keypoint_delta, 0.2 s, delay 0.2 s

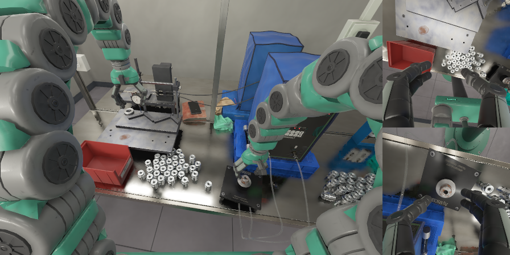R 230 590 366, 0 100 -1, -99 0 -10, 56, tips 0 -37 145, 12 36 147, -12 36 147. L -235 378 552, 0 100 0, 100 0 5, 57, tips 0 38 145, 12 -37 147, -12 -37 147. Camera 1497, 0 68 73, 100 0 0

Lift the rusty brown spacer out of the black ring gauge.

R502529503487500498513500501t500508500i500493500m500493500 L500500500486500499514500501t500493499i500506499m500506499
